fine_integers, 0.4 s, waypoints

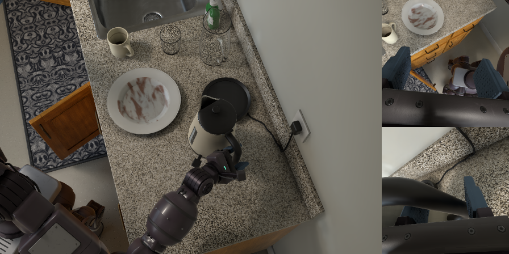R 519 -716 154, 86 -37 -34, -50 -69 -52, 52. L 452 57 467, 5 -78 -62, -100 -9 3, 94. Camera 49 -788 1480, 34 18 -92, 47 -88 1
51927,-71627,15381,-21904,11839,-17481,5238,45215,5746,46680,17681,-15975,8248,9400

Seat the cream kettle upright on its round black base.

63511,-69761,16033,-21775,11901,-17409,4735,45128,5851,46701,17675,-15973,8259,9400
